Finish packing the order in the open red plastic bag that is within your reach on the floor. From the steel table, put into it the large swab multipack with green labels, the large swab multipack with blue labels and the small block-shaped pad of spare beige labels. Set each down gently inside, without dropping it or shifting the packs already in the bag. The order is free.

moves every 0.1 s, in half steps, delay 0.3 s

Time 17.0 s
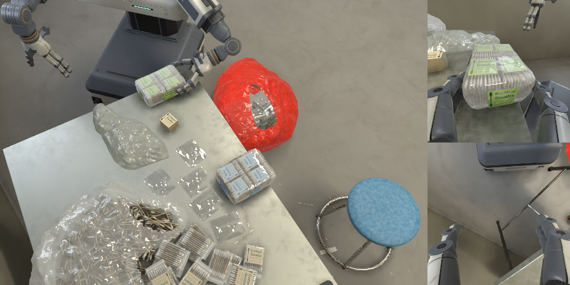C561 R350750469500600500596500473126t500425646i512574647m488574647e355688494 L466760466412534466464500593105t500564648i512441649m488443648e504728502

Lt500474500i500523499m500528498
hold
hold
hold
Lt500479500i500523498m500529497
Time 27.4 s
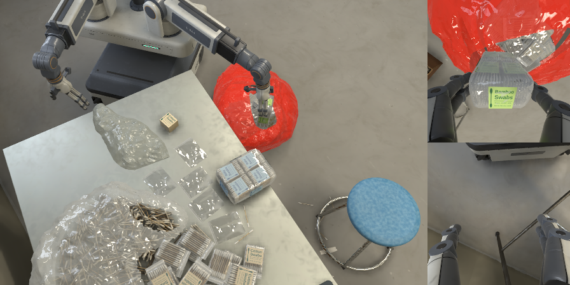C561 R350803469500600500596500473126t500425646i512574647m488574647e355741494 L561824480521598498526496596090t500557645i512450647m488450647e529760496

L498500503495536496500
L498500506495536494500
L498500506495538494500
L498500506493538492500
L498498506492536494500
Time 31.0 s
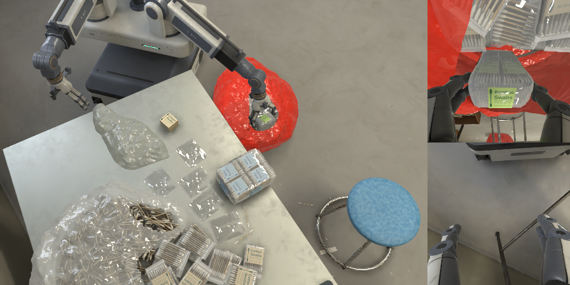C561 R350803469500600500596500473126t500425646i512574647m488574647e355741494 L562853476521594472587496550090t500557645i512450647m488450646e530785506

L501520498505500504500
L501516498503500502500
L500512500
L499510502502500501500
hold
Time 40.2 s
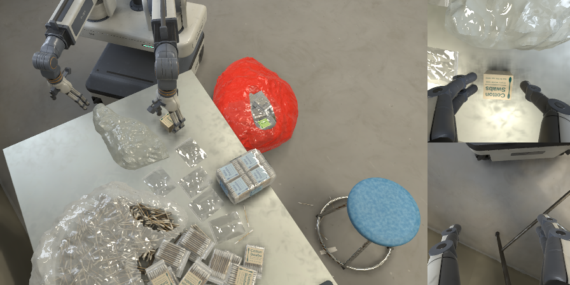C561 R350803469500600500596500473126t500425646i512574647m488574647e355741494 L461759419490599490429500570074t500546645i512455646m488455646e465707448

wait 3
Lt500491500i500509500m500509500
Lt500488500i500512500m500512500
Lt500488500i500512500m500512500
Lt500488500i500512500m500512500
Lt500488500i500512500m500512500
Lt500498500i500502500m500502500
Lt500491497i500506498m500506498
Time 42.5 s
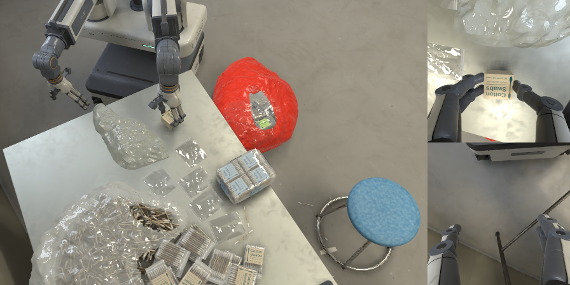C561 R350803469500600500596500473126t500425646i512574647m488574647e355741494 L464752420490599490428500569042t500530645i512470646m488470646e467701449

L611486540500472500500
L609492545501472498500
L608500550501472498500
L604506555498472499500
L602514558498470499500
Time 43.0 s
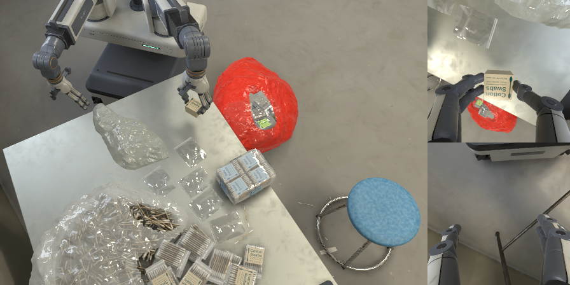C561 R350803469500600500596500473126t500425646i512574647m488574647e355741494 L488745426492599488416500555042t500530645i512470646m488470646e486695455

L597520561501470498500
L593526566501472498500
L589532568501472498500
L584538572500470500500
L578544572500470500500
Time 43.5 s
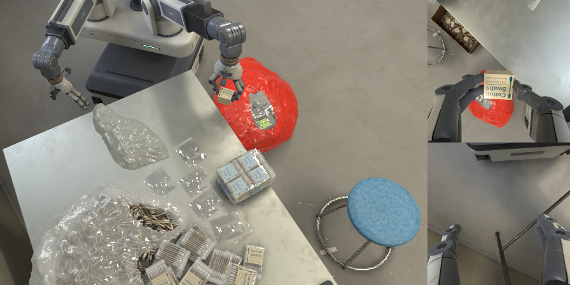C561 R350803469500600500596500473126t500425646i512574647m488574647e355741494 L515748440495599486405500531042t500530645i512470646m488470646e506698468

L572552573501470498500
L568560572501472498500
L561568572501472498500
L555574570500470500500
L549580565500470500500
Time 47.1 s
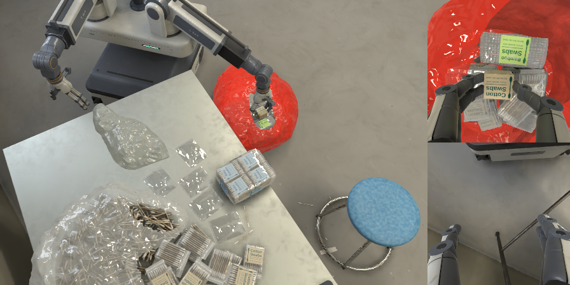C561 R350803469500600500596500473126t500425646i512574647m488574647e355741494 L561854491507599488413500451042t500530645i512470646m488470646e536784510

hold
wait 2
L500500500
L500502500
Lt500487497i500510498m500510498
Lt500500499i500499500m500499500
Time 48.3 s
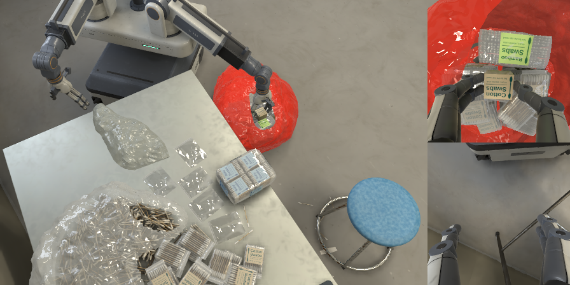C561 R350803469500600500596500473126t500425646i512574647m488574647e355741494 L561855491507599488413500451047t500532645i512468646m488468646e536785510

hold
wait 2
L502492501
L502486501
L500476500
L500468500
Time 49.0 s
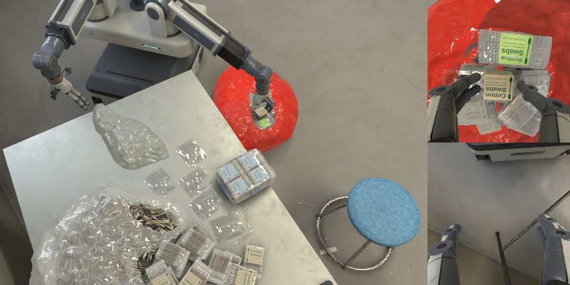C561 R350803469500600500596500473126t500425646i512574647m488574647e355741494 L561855491507599488413500451062t500540645i512462646m488461646e536785510

L500454500
L500442500
L501426498
L502416497
L504412495
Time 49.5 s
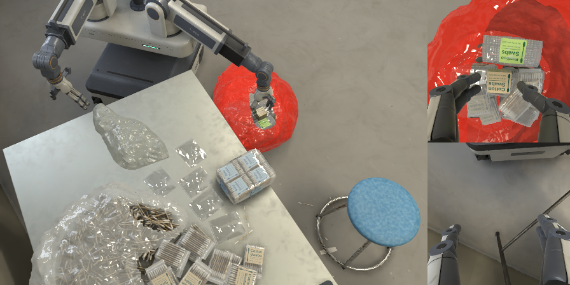C561 R350803469500600500596500473126t500425646i512574647m488574647e355741494 L561847491507599488413500451062t500540645i512462646m488461646e536780510

L502418494
L501436496
L501458498
L501480498
hold
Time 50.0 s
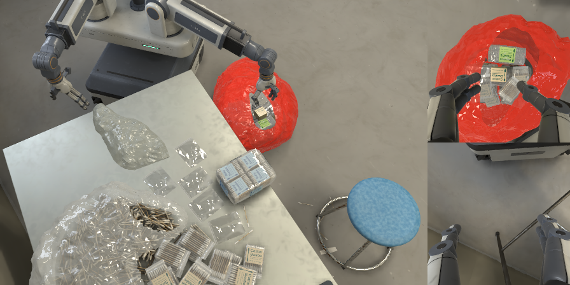C561 R350803469500600500596500473126t500425646i512574647m488574647e355741494 L561827490507599488413500451062t500540645i512462646m488461646e536763510

L500498500
hold
L500496500t500504500i500495500m500496500
L501484496498498499500t500512500i500487500m500487500
L503468492497498498500t500519500i500479500m500480500
L505444484494500498500t500526500i500475500m500479500
L508424476492500497500t500526500i500474499m500474499
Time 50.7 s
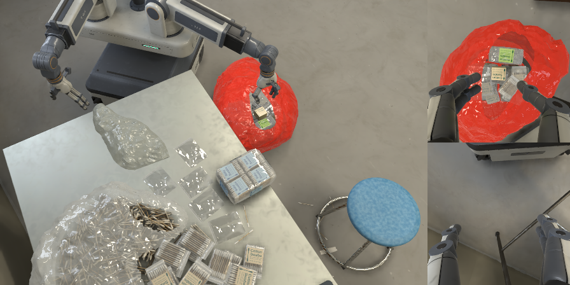C561 R350803469500600500596500473126t500425646i512574647m488574647e355741494 L561823490507599488413500451063t500541645i512461646m488461646e536759509

L510404467491500496500t500525495i500473493m500472493
L509396462489500494500t500523489i500473487m500471487
L510394454489500494500t500525482i500472483m500471483
L508398450492500494500t500521484
L507400442492500494500t500514488
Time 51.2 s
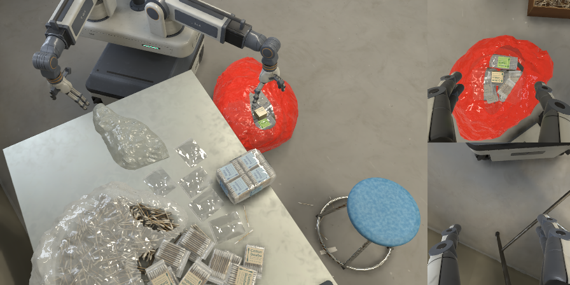C561 R350803469500600500596500473126t500425646i512574647m488574647e355741494 L563808485510598483413500450126t500575645i512426645m488426645e536748508

L506404436489500494500t500505495
L502408431489500494500m500499499
L500414427489498494500
L498420420489500494500
L496424414489500494500
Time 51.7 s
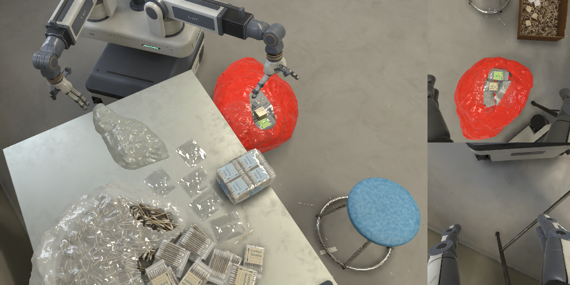C561 R350803469500600500596500473126t500425646i512574647m488574647e355741494 L565782471515596475413500450126t500602626i512398629m488398629e536728500

L491430410489500494500
L486436406489500494500
L483444404489500494500
L478450400491500496500
L474454399491500496500
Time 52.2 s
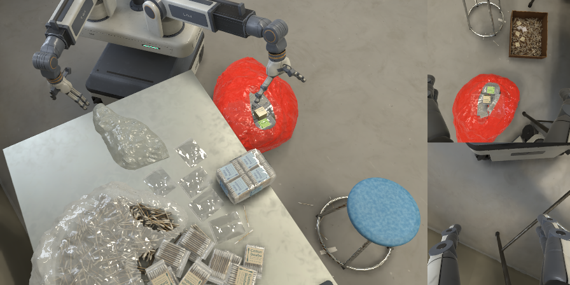C561 R350803469500600500596500473126t500425646i512574647m488574647e355741494 L564762450519592467414500450126t500602626i512398629m488398629e534713486

L469460398489500494500
L465466398489500494500
L459472398490500493500
L454476399492500494500
L448480400491500496500
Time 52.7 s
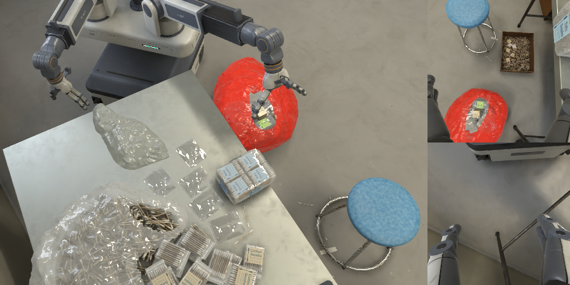C561 R350803469500600500596500473126t500425646i512574647m488574647e355741494 L558750424523588459414500450126t500602626i512398629m488398629e529704467

L442484405492500497500
L434488409
L428492412
L425496417498500499500
L426500426
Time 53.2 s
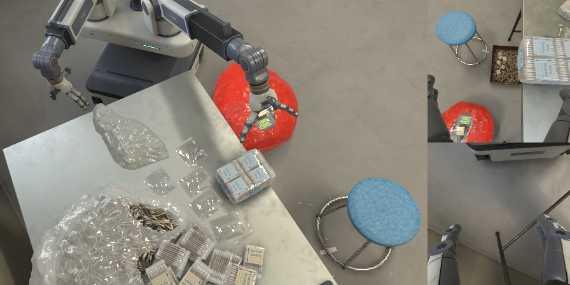C561 R350803469500600500596500473126t500425646i512574647m488574647e355741494 L546744398527584454414500449126t500602626i512398629m488398629e517701446

L430502437
L448502455
L466502472
L484500488
hold
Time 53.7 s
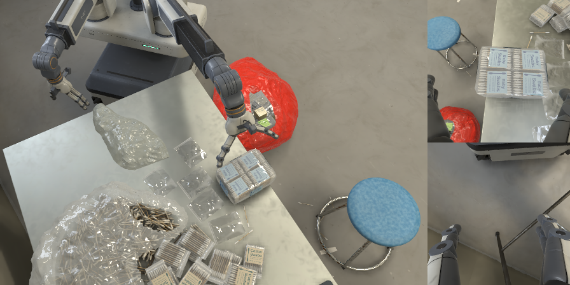C561 R350803469500600500596500473126t500425646i512574647m488574647e355741494 L527744377528584453414500449126t500602626i512398629m488398629e502701428

hold
hold
L502504497
L503514492
L504528485498500499500
L506536479497500498500
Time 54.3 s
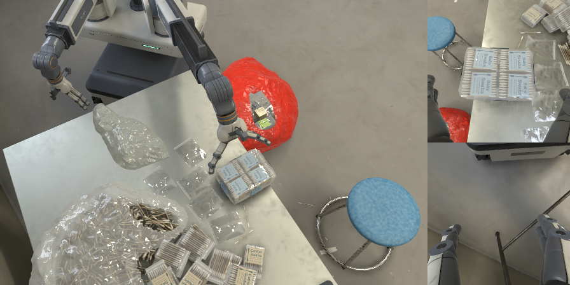C561 R350803469500600500596500473126t500425646i512574647m488574647e355741494 L522745373528584453414500449126t500602626i512398629m488398629e498701425

L506538479
L506534482
L507530485
L507526488
L504520491
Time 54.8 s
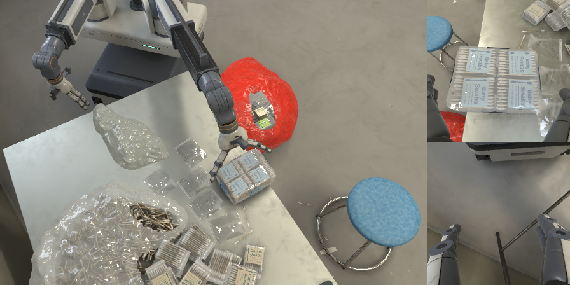C561 R350803469500600500596500473126t500425646i512574647m488574647e355741494 L524753369529583452414500449126t500602626i512398629m488398629e499708421

L503516492499502502500
L501508496m500502502
hold
L500504500m500503502
hold
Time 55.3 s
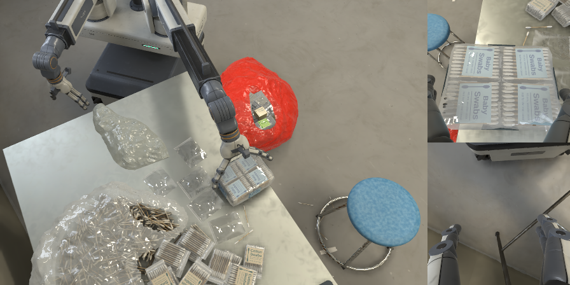C561 R350803469500600500596500473126t500425646i512574647m488574647e355741494 L525758366529583452414501450126t500602626i512398629m488396627e500713418

Li500505503
Li500513508m500499500
Li500513508
Li500512508
Li500510507
Lt500497503i500503501m500506504
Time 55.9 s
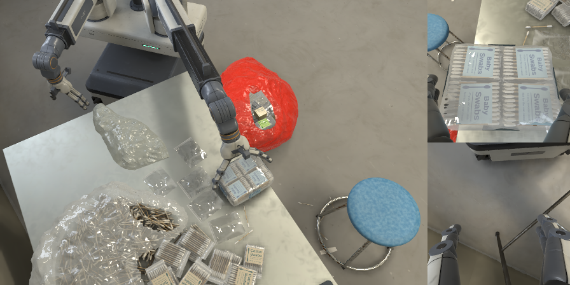C561 R350803469500600500596500473126t500425646i512574647m488574647e355741494 L525759366529583452414501450126t500602625i512403632m488398629e500714418

Lt500496504m500506505
Lt500495504i500501500m500504503
Li500502501m500501501
hold
Li500503502
hold
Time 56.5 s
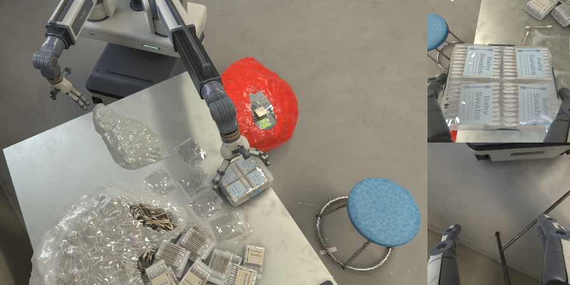C561 R350803469500600500596500473126t500425646i512574647m488574647e355741494 L525759366528583452413500450126t500600627i512412637m488398629e501714418

hold
hold
hold
hold
Li500504502
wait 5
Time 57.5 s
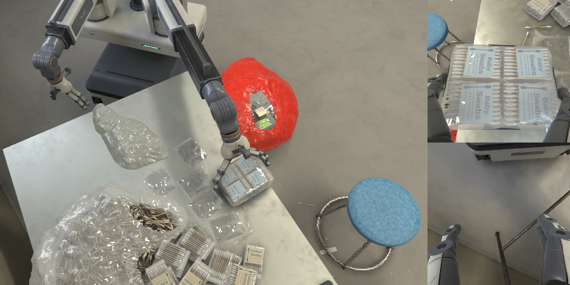C561 R350803469500600500596500473126t500425646i512574647m488574647e355741494 L525759366528583451413500450126t500599628i512413638m488398629e501714419

hold
hold
hold
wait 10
Lt500497503i500504502m500501500
hold
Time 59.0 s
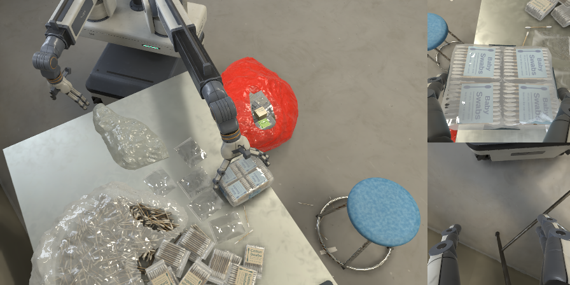C561 R350803469500600500596500473126t500425646i512574647m488574647e355741494 L525759366528583451413500450126t500599628i512414638m488399629e501714419

hold
hold
hold
hold
hold
Lt500496503i500504503m500497498
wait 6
L498500499
L500496497t500498502i500506503m500501501
L501494498
L501492498
L500492500m500505504
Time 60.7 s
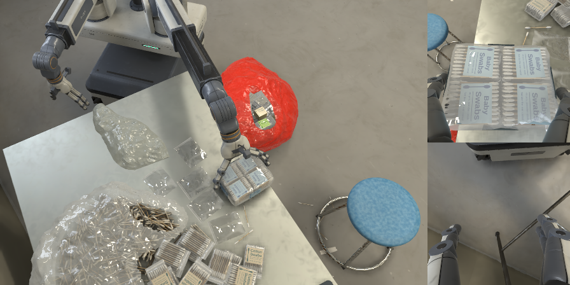C561 R350803469500600500596500473126t500425646i512574647m488574647e355741494 L525759366528583452413500450126t500598629i512413638m488398628e501714418

Lt500498501m500505504
Lt500498501m500505503
Lm500503502
hold
hold
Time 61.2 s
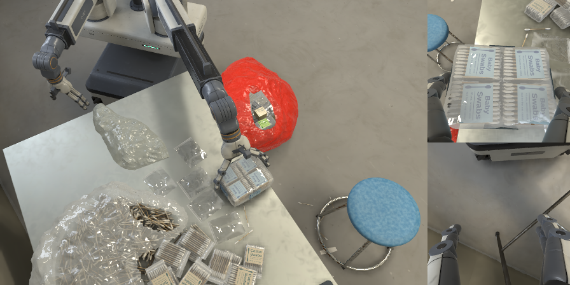C561 R350803469500600500596500473126t500425646i512574647m488574647e355741494 L526758365528583452413500450126t500597630i512416640m488402632e501713418

L499496502m500501501
L499494502m500502501
L499492502i500501501
L498490503m500501500
L499490504t500498502
L499490504t500497503i500502502m500501501
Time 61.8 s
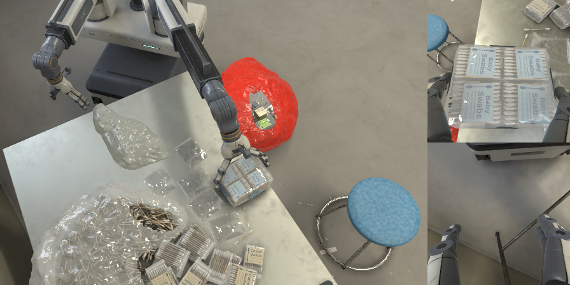C561 R350803469500600500596500473126t500425646i512574647m488574647e355741494 L525757365528583452413500450126t500596630i512417640m488404633e501712418

L500492503t500496503i500503501m500502501
L499492502t500495504i500505503m500504503
L498490503t500494504i500507503m500504503
L498490503t500494504i500507504m500504503
Lt500492505i500511505m500507503
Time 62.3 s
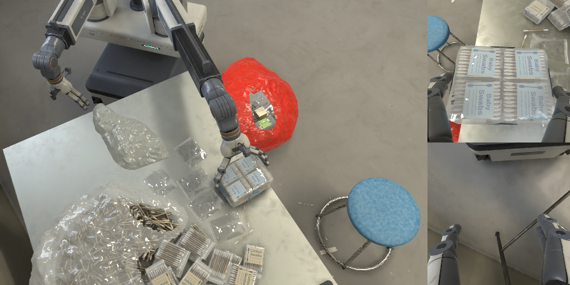C561 R350803469500600500596500473126t500425646i512574647m488574647e355741494 L525756366528583451413500450126t500594632i512417641m488406634e501711419

Lt500492505i500512505m500507502
Lt500491505i500513505m500506502
Lt500491506i500514506m500504502
Lt500491506i500514506
Lt500491505i500515506m500503502
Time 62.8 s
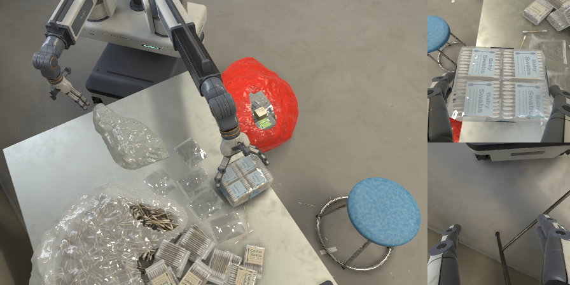C561 R350803469500600500596500473126t500425646i512574647m488574647e355741494 L525755366528583452413500450126t500590635i512419642m488415639e500710419

Lt500493504i500511505
Lt500498501i500503501m500501500
Lt500502499i500498499m500498499
Lt500504497i500496497m500496497
Lt500505496i500495497m500494497
Lt500505495i500495496m500494496
Lt500509492i500483489m500488493
Lt500506495i500484490m500489494
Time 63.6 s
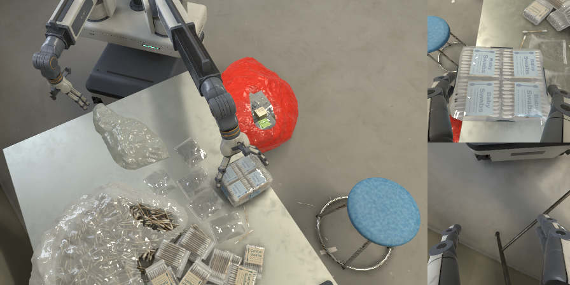C561 R350803469500600500596500473126t500425646i512574647m488574647e355741494 L525755366528583452413500450126t500590636i512419643m488416639e500710419

Lt500505497i500487492m500491495
Lt500502499m500495497
hold
L500500500m500498499
L500504497
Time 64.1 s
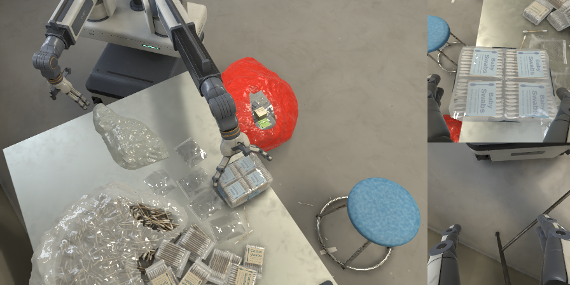C561 R350803469500600500596500473126t500425646i512574647m488574647e355741494 L525755366528583452413500450126t500599628i512402632m488403632e500710419

L500508497
L498508496i500504502m500505503
L498508496i500512507m500512508
L500506497i500512508m500512508
Li500512507m500498498
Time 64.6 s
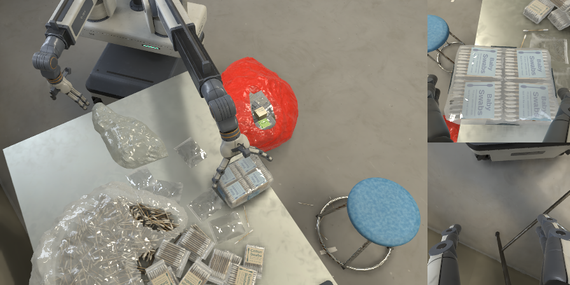C561 R350803469500600500596500473126t500425646i512574647m488574647e355741494 L525757366528583452413500450126t500600627i512400631m488400630e500711418

L498502499i500512507
L496502502i500513508
L496500509t500496503i500502501m500505503
L491500518
L488500526t500495504i500500499m500503502
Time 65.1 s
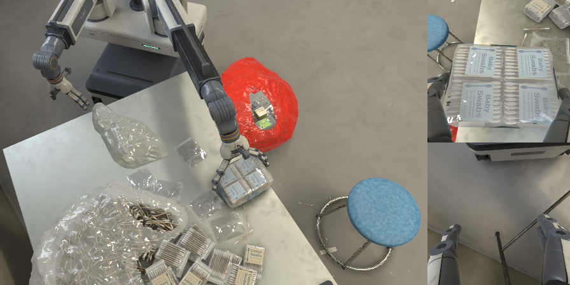C561 R350803469500600500596500473126t500425646i512574647m488574647e355741494 L525758365529583452414501450126t500601627i512415639m488403632e500713418

L484500533t500495504i500502501m500502501
L482500539i500503502
L482500544m500502502
L482500544
L481500541
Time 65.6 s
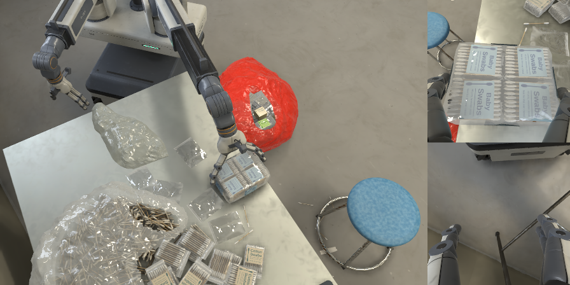C561 R350803469500600500596500473126t500425646i512574647m488574647e355741494 L522758371528583451414500450126t500598629i512415639m488406634e498713422

L481500541
L482502544
L482502544
L481500541
L481500541t500498502m500503502
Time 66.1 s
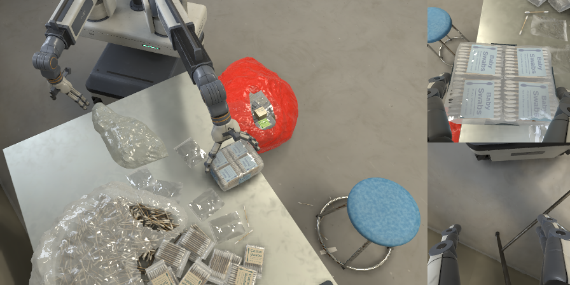C561 R350803469500600500596500473126t500425646i512574647m488574647e355741494 L518758381528583451413500450126t500598629i512416640m488406634e494713433

L481500541
L483500542
L484500538
L484500533
L489500524
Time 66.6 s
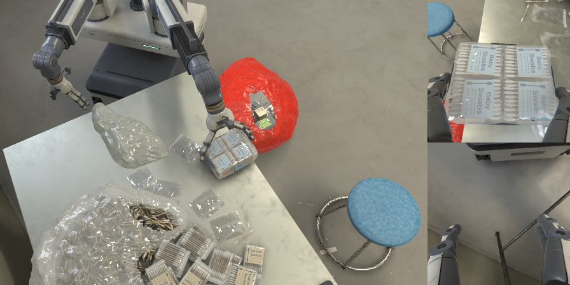C561 R350803469500600500596500473126t500425646i512574647m488574647e355741494 L514758391528583451413500450126t500598629i512416640m488407635e490714443

L492500517
L496502509t500497502i500503502m500503502
hold
hold
L498496503t500498501i500502501m500502501
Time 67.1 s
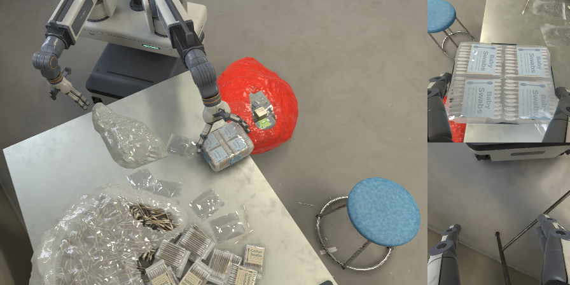C561 R350803469500600500596500473126t500425646i512574647m488574647e355741494 L511758398528583451413500450126t500597630i512416641m488407635e487714450

L496488505t500500501i500501500m500501500
L494476508t500501499i500499499m500498499
L493464510t500503498i500497498m500496498
L491456511t500504496i500491494m500492496
L491456511500502500500t500496503i500501501m500503501
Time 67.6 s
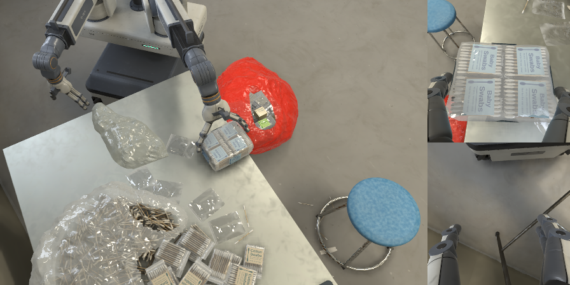C561 R350803469500600500596500473126t500425646i512574647m488574647e355741494 L511757398528583452413500450126t500597630i512417641m488409636e487713450

L491458506500508500500t500488510m500510506
L492466497500514500500m500510506
L494474485502524501500t500489509m500509506
L491484478503530500500t500496502i500506503m500508504
L492490474503536500500t500497502i500501500m500504502
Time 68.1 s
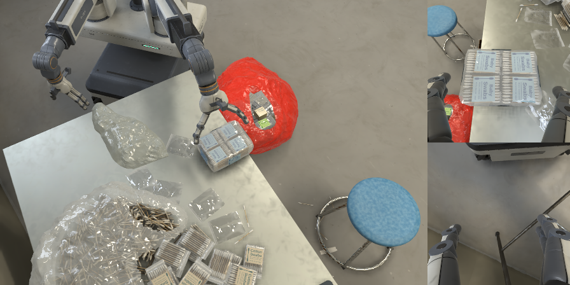C561 R350803469500600500596500473126t500425646i512574647m488574647e355741494 L508747400526583451412500453126t500592634i512416640m488410637e486706452

L492492474503538500500t500493503i500505502m500505502
L494492478504538501500t500487507i500509504m500508504
L495494481504538501500t500499500i500499500m500499500
L495494484503538500500t500497502i500502501m500502502
L495496486503538500500t500507497i500493497m500495498
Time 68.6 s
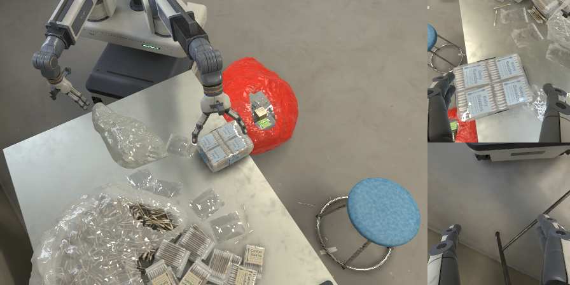C561 R350803469500600500596500473126t500425646i512574647m488574647e355741494 L506744394512584447402501481126t500582641i512421643m488419642e491701449

L496496489503538500500
L499496492503538500500
L501496496503538500500
L501496498503538500500
L503498500503538500500
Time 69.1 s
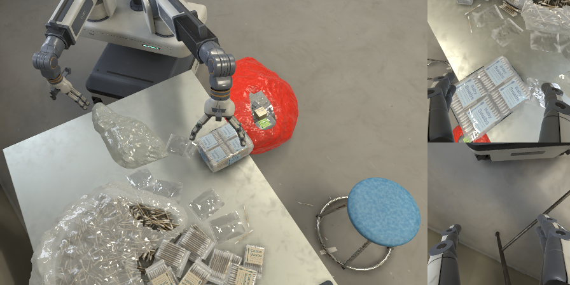C561 R350803469500600500596500473126t500425646i512574647m488574647e355741494 L505743390494586449401502515126t500583641i512418642m488418642e499700443

L505498504501538498500
L508498506502538497500
L510498507502538497500
L511500509502538497500
L513500513501538498500
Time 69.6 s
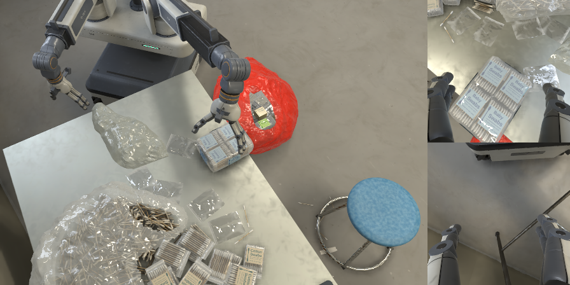C561 R350803469500600500596500473126t500425646i512574647m488574647e355741494 L505743390479587456412503547126t500584641i512417642m488417642e508699439

L515502514502538497500
L517502513502536497500
L519502515502534497500
L519500515501530498500
L513500510501522498500
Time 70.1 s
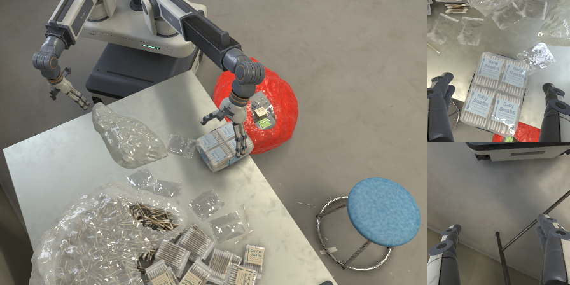C561 R350803469500600500596500473126t500425646i512574647m488574647e355741494 L508744393468589467433504574126t500584641i512417642m488417642e516698435

L508500506501514498500
L504498505500508500500
hold
L499496502500500500500
hold
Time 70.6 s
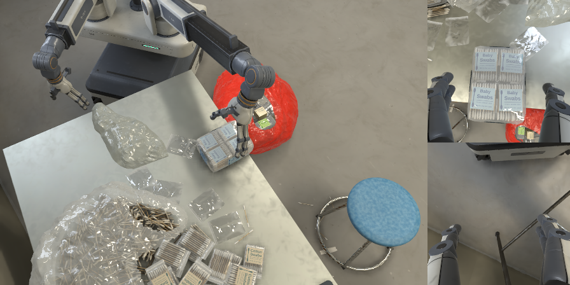C561 R350803469500600500596500473126t500425646i512574647m488574647e355741494 L512745395463590475450504587126t500584641i512417642m488417642e523698432

L500498500
L500506500502500501500
L500516500504500501500
L498530499504500501500
L498540499504500501500
